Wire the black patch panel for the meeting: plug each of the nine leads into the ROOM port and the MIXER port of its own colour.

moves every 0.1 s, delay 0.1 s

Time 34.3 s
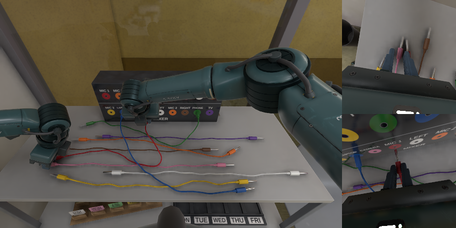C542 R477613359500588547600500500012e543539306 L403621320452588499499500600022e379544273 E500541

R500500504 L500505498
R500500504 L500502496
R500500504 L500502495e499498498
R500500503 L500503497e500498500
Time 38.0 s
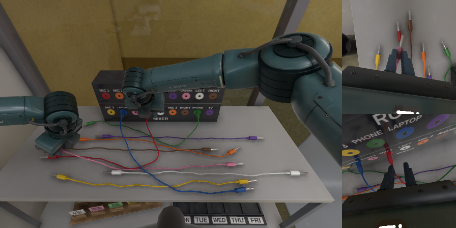C542 R483604358505588547599500489022e547534306 L416610325454588515531500595012e382539277 E500541

R538497482500514500500 L532492518500518500500
R540500484500514500500 L532492518500518499500
R541501486500515500500 L532492518500518499500e516492515
R541501486500515500500 L533492517500518500500e517490515
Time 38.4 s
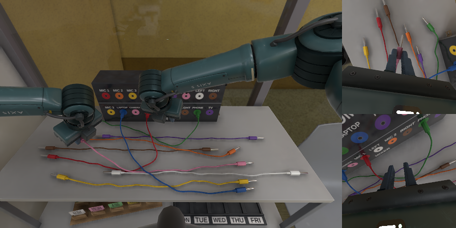C542 R500603350515588546595501468022e558527306 L430606333460588526555500583012e388536284 E500541

R541501486499514500500 L533492517500518500500
R542501486499514499500 L533492517500518500500
R541501486500514499500 L533493517500518500500
R541501486500514500500 L533495517500518499500
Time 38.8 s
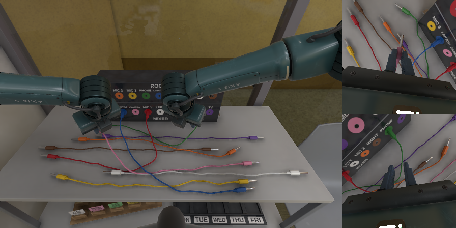C542 R517603345524588541586500449022e570524304 L444603341468588536575501566012e395533290 E500541

R541502487500514500500 L533499517500518499500
R540504487500515500500 L532504516500518500500
R536509487500514500500 L529510515501519500500
R534515488499514500500e516503495 L525513514501519499500
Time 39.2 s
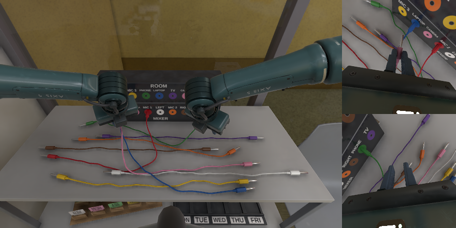C542 R536605338533588535572501430022e584524300 L459604349481588544592500540012e404534296 E500541

R529521489499514500500e513507497 L517515513500518500500
R525524490500514500500 L510514514500518500500
R522524491500514499500 L505513514500517500500
R518520493500512499500 L502510514500516499500
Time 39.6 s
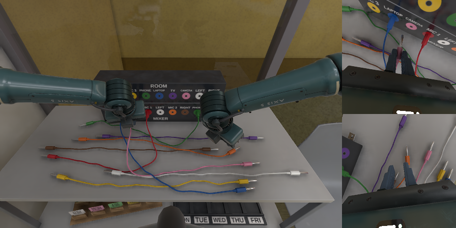C542 R547613334539588528558500418022e588527300 L464609354492588547599500517012e405536297 E500541

R513515496500509500500 L501507511500513499500
R508510497500506500500 L501505507500509500500
R504505498
L500501501500501500500
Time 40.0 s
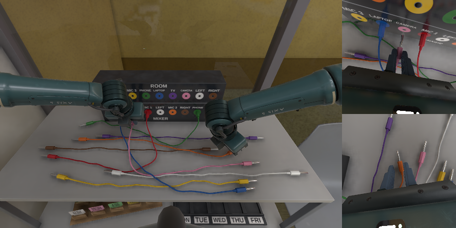C542 R552619332543588523547500412022e590531300 L465612358500588548600500500012e404538297 E500541

L500500500
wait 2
R500502500500499501500 L500499502
R500504499500498501500 L500499504499500500500
R500506499500497500500 L501500505
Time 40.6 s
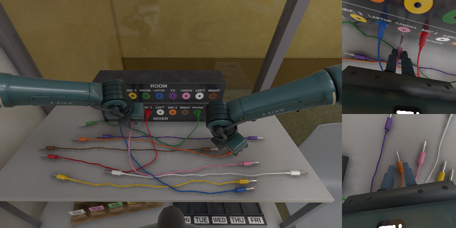C542 R552620332542588523548500412022e591532300 L465612359500588548600500500012e404539297 E500541

R500506500 L501500505
R500506500 L500500504
R500506500 L500500504
R500506500 L500500504
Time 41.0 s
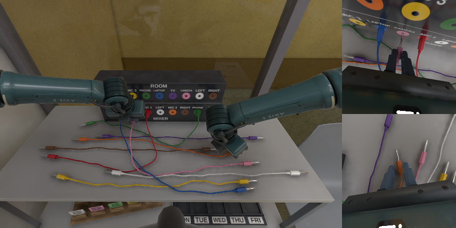C542 R552622332541588524550500414022e590533300 L465612360500588547600500500012e405539297 E500541

R500506500 L500500505
R500506500 L500500504
R500505500 L500501504
R500503500
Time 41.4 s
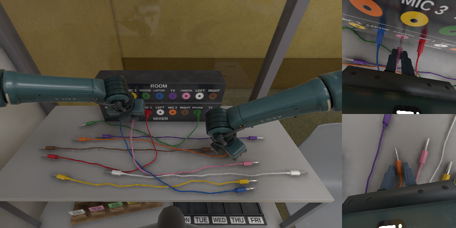C542 R552625332541588524550500414022e590534301 L465612362500588547600500500012e405539298 E500541

L500501501
hold
hold
R500502500500500500477 L500501505499500500500
R500501500 L500500510
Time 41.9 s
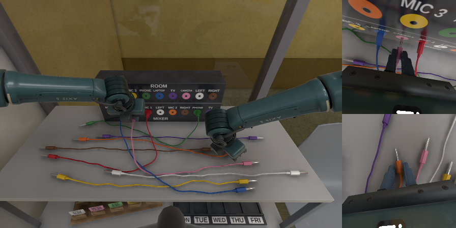C542 R552625332542588524550500414022e590535301 L465612363500588547600500500012e406539298 E500541

L500500514
L500500518
L500500519
L500500521
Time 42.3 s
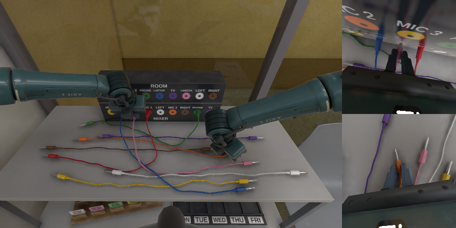C542 R552625332542588525550500414012e590535301 L465612367500589545600500500012e408540300 E500541

L500500518
R500500502
R500495502 L500500506
R500489502 L500500500
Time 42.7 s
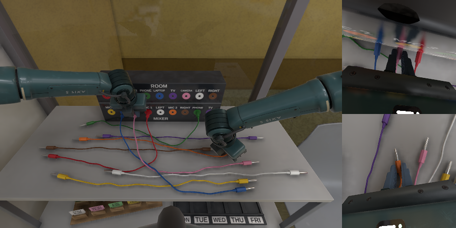C542 R552624332542588525550500414012e590534301 L465612369500590544600500500012e409540300 E500541

R500491500 L500500499
hold
hold
hold
L501500500501500500510
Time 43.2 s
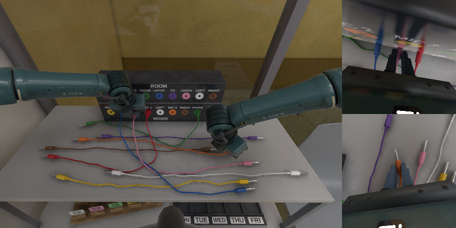C542 R552621332541588524550500414012e590533300 L465612368500589546600500500012e408540299 E500541

hold
hold
L499500500
R499498501500499500500 L499497498
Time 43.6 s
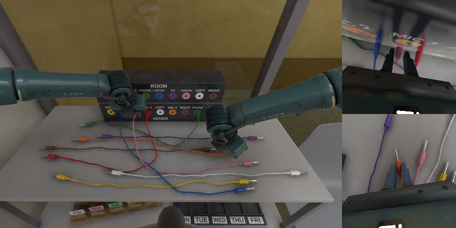C542 R552621332542588524550500414012e590533300 L465612368500589546600500500022e409540300 E500541

R497495502500498500500 L499492496
R493490503500495500500 L497486492500498500500e495487496
R488485504500493500500 L492482486500494500500e492485494
R484479505500491500500 L485481481500489500500
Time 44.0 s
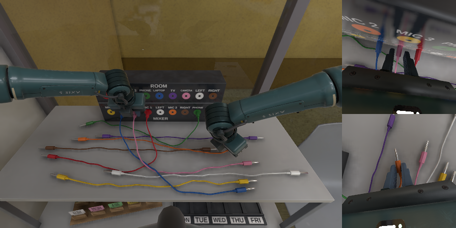C542 R551619333541588526553500415012e590531300 L464609366500589547600500501022e407537299 E500541

R481475507500489500500 L479485478500485500500
R479476508500487500500 L474491479500482501500
R477478509500487500500 L470496482500481501500
R475482509500487500500 L467500486500481500500
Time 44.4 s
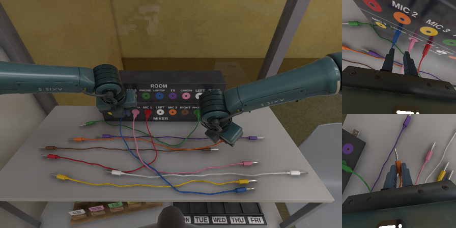C542 R542609336535588533568500427012e587525300 L455602357488588545597500525022e399533293 E500541

R472486510500487500500 L464503488500480500500
R471492511500488500500e481494505 L463505489500480500500
R469495512501488500500 L464505490500481501500
R468497512501487500500 L464505490500481501500
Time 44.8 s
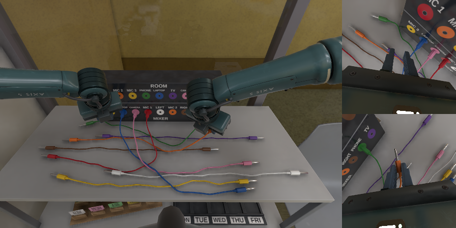C542 R531604340529588538579500439012e581523301 L441603352477588541587500549022e394533289 E500541

R467498512500487500500 L464505490500481500500
R468499512500487500500 L464505489500481500500
R469501511500488500500 L464505489500481500500
R471505510500488500500 L464505489500481501500
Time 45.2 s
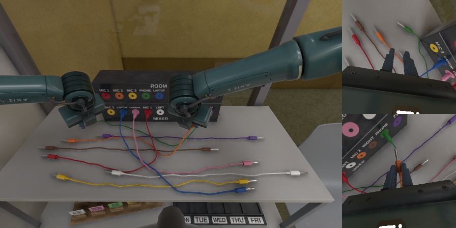C542 R516603345521587544590500457012e570524304 L424606347465588532568500574022e387536283 E500541

R473509509501487500500 L464505489500480501500
R477512509501487500500 L464505489500480500500e491500489
R482513510500487500500 L465505489500481500500
R487512512500487500500 L468507490500481500500
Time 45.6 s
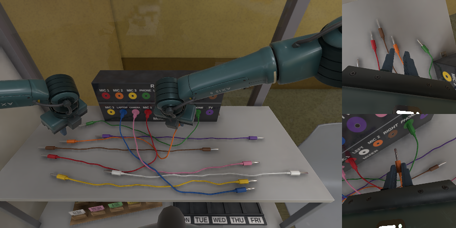C542 R506606349514587547596500472012e565527306 L411608343458588522547500588022e384536279 E500541

R492511512500488500500 L473512491500481500500
R496510513500488500500 L477516492500481501500
R498509512500489500500 L481518493500481501500
R499507509500492500500 L486518494500484500500
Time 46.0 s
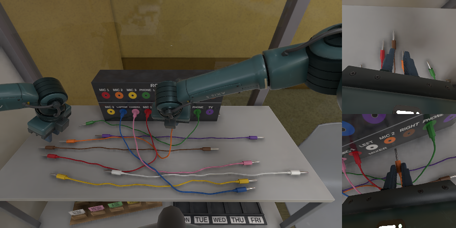C542 R502610354505587549600500490012e565530306 L398612338453588510520500598022e382538277 E500541

R499504506500494500500 L490514496500489500500
R500502504 L494508498500493500500
hold
hold
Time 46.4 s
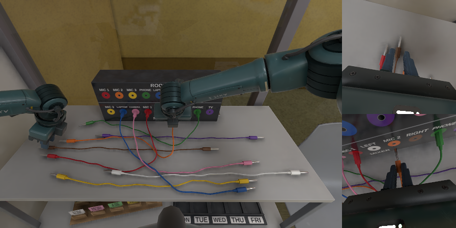C542 R502612357500587549600500500012e566532307 L394618337452588501502500600022e382541278 E500541

hold
hold
R499500501 L500501500
R499499502499500500500 L500504500500499500500
R499499504 L499506500
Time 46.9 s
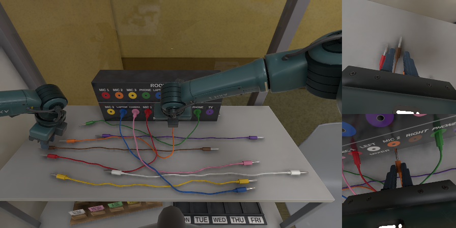C542 R501613357500587549600500499012e566532307 L393618337452588501501500600022e382541278 E500541

R500500505499500500500 L500506500500499500500
R500500504 L500505500
R500500504 L500506500
R500500505 L500506499
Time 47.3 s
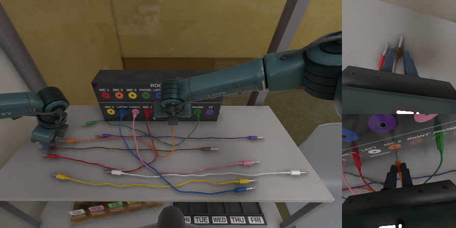C542 R501612359500588548600500500012e565533307 L393621337452588500500500600022e383542279 E500541

R500500505 L500506500
R500500504 L500506500
R500501504 L500506500
R500501503 L500504500
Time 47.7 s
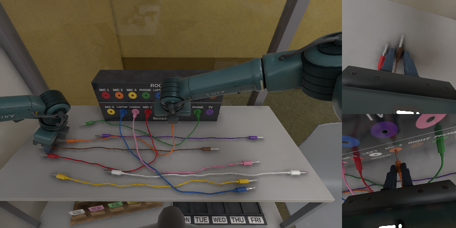C542 R501612361500588548600500500012e565533307 L393623336452588500500500600022e383543279 E500541

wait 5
R500501501
hold
hold
hold
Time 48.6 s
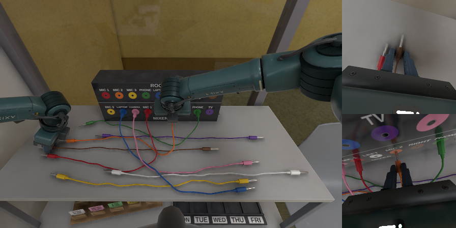C542 R501612362500588548600500500012e564534307 L393623337452588500500500600022e383543280 E500541

R500501506 L500502500500500500478
R500500511
R500500514 L500501500
R500500518
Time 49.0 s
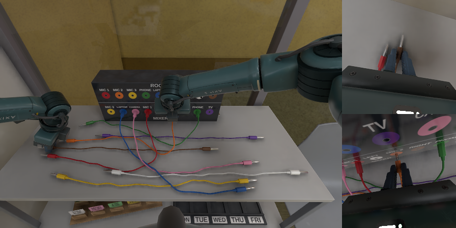C542 R501613364500588547600500500012e564534307 L393623337451587500500500600013e383543280 E500541

R500500519
R501500523
R501500522 L500502502
R501500516 L500501502
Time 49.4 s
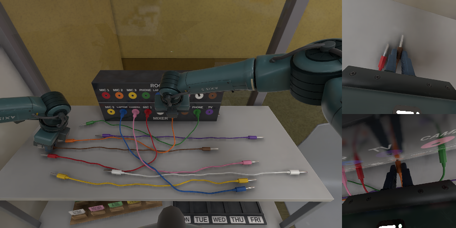C542 R501613368501589545600500499013e562536308 L393623337452588500500500600012e383544280 E500541

R500500507 L500495501
R500500501 L500489501
R500500500 L500491501
R500500500
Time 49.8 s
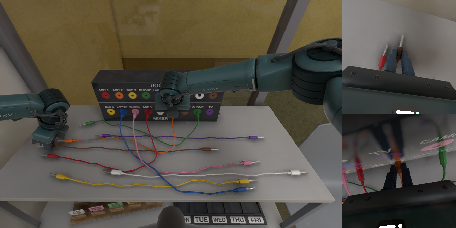C542 R501613367500588547600500499012e562536307 L393620336452588500500500600012e383542279 E500541

hold
hold
R500500500501499500510
hold
hold
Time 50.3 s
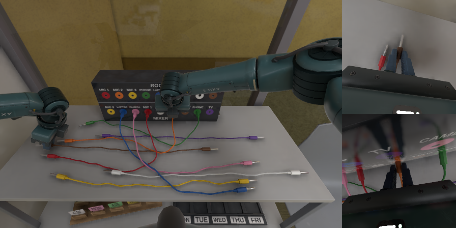C542 R501613367500588547600500500022e563536307 L393620336452588500500500600012e383542279 E500541

hold
R500497499 L504498501500501500500
R500493496 L510493501500504500500
R503488491500502500500e504486498 L521487503500508500500
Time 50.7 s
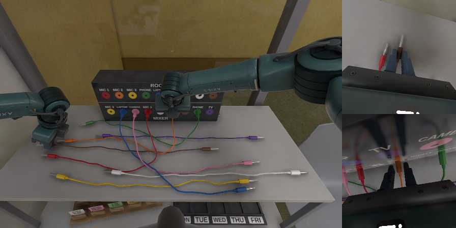C542 R502612367500588548600500500022e563535307 L395620337452588501501500600012e383542279 E500541

R509483486500505500500 L533480505500512500500
R518481481500509500500 L542478506500515500500
R527485477500514500500 L546480505499517500500
R534489475500517500500 L548483506499517500500
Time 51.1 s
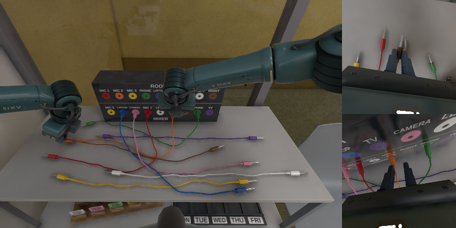C542 R507605360504588548600500491022e567529306 L409612339453588510520500598012e386539282 E500541

R538494476500518500500 L549486506500517499500e519489517
R540498478499518500500 L550488506500517499500
R541501478499518500500 L551489506500516500500
R542502479500518500500 L552491506500516500500
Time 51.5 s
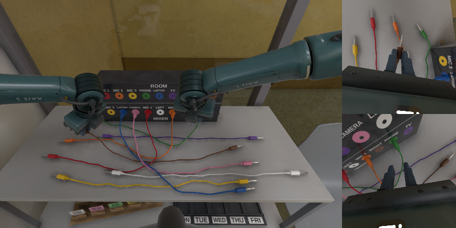C542 R525603349518588544592500462022e580523302 L433606342457588522546500589012e397534291 E500541

R542503479500518500500 L552492506500517500500
R542503480500518500500 L552494506500517499500
R542505479500519500500 L552496507500517499500
R541506479500518500500e523499488 L552497506500517500500
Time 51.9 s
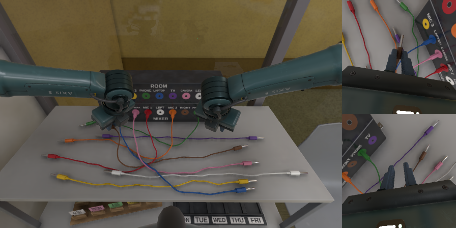C542 R543605340529588538579501439022e592523297 L455603345464588532567500575012e409533299 E500541

R541505479499518500500e522500487 L553497506500517500500
R541505479499518500500e524501485 L553497506500516500500
R541506478500518500500e525505484 L553497506500516499500
R540506478500518500500e530514482 L553498506501517499500
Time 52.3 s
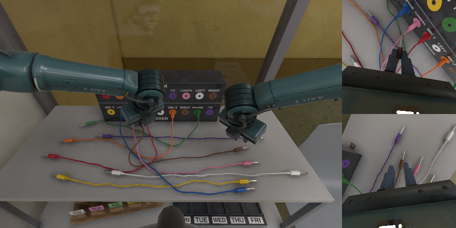C542 R559606333537588530563500422022e600523292 L475602347471588538581501559012e420533304 E500541

R541505478500518500500e531516479 L552500506501517500500
R541506479499518500500e530518477 L553503505500517500500
R540506479500518499500e528518476 L553506505500517499500
R537508480500518499500 L547510506500517499500
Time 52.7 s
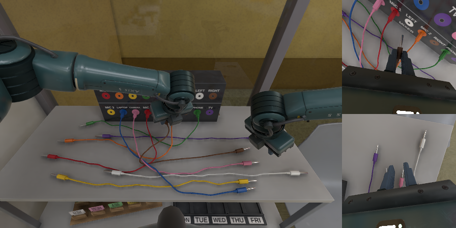C542 R578609322544588518536500407022e616531280 L501603350484588545594500534012e439535307 E500541

R533512481500518500500 L539514508500517500500
R529516484500518500500 L528517511500516500500
R525519486500517500500e510515488 L515517515501516499500
R519518489500515500500e510517489 L506515515500514499500
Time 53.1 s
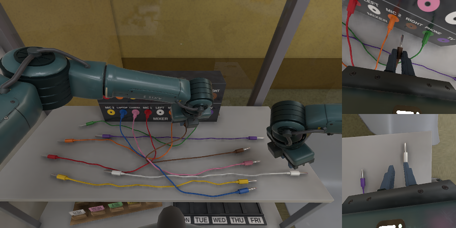C542 R590615316547588507514500401022e621535274 L513608353493588547599500513012e447539308 E500541

R513513492500511500500 L501510513500510500500
R508508495500506500500 L500505508500506500500
L500502503
hold
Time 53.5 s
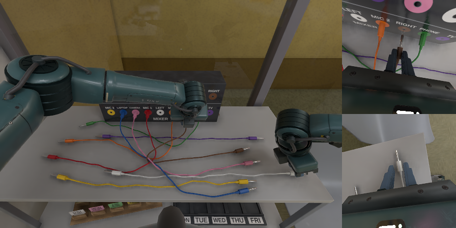C542 R595620312548588500500500400022e624540271 L514612358500588548600500500012e446542308 E500541

R500499501500500500500
hold
R500501501 L500500501
R501503501 L500499503
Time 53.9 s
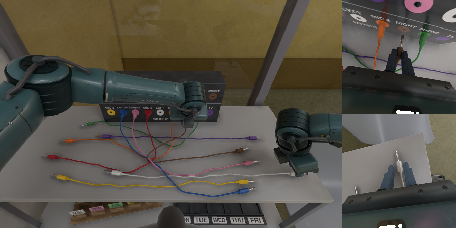C542 R595620313548588500500500400022e624540271 L514613358500588548600500500012e446543308 E500541

R503505501 L501500505
R503505500 L501500505
R501506500 L500500505
R500506500 L500500505
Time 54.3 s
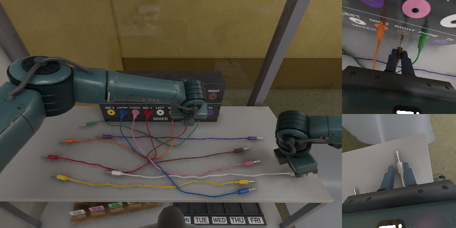C542 R596622313548588500500500400022e624541271 L514612360500588548600500500012e447543308 E500541

R500506500 L500500504
R500506500 L500500504
R500506500 L500500505
R500506500 L500501504
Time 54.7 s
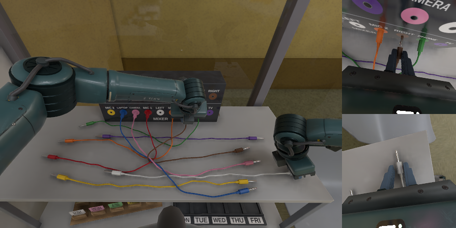C542 R596624313548588500500500400022e624542272 L514612362500588548600500500012e447543308 E500541

R500505500 L500501503
L500501502
hold
hold
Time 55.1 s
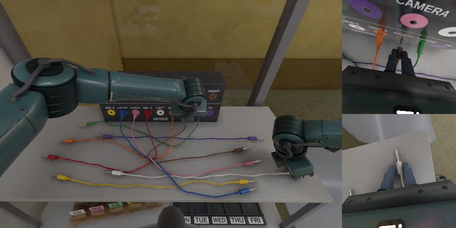C542 R596625313548588500500500400023e623542273 L514612363500588548600500500012e448544308 E500541

hold
hold
hold
R500503500500500500477 L501500506
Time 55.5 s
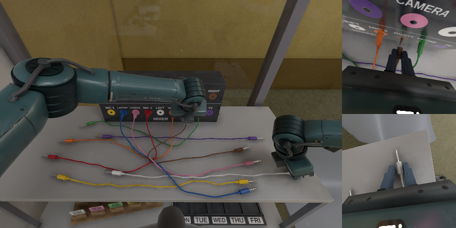C542 R596625313548588500500500400023e623542273 L514612363500588548600500500012e448544308 E500541

R500502500 L501500511
R500501500 L501500514
L500500518
L500500519
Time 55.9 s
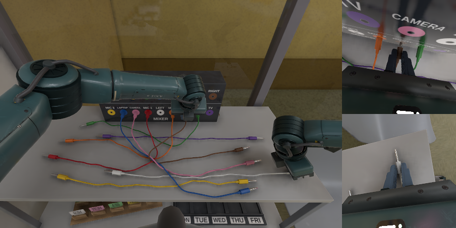C542 R596625313548588500500500400013e623542273 L514612366500588547600500500012e449544308 E500541

L500500522502500499500
L500501520
R500500501 L500501513
R501495501 L500500507
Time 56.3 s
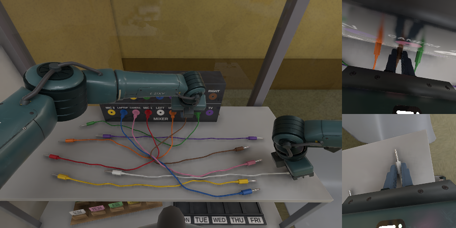C541 R596625313548588500500500400012e623542273 L514612369499589545600501500012e452545308 E500541

R501490501 L500500501
R500491501 L500500500
hold
L501500500
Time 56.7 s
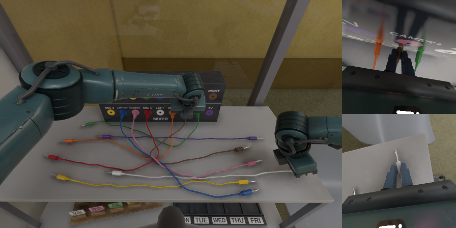C542 R596622313548588500500500400012e624541271 L514612368500588547600500500012e450545308 E500541

hold
L501500500501500500510
hold
hold
hold
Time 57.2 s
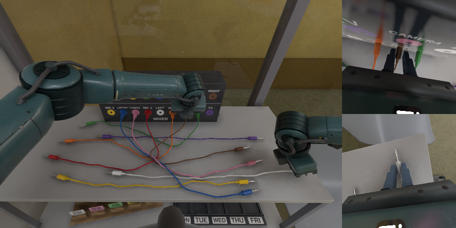C542 R596622313548588500500500400012e624541271 L514612368500588548600500500022e450545308 E500541

R499500500 L499499500
R496497502500499500500 L499495498
R491494504500496500500 L498490494500499500500
R483488507500492500500 L494484489499497499500
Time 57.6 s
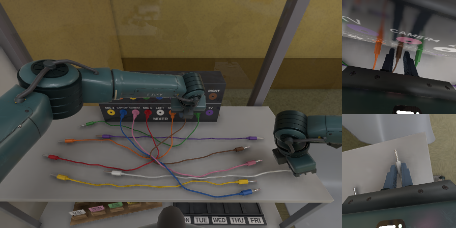C542 R594621314548588501503500400012e623541272 L514610367500588548600500500022e449543308 E500541

R476484509500490500500 L489482485498493497500
R470483511500488500500 L481485482497489495500
R466484512500487500500 L475489480495485494500
R464487513500487500500e479489523 L471492483495483493500
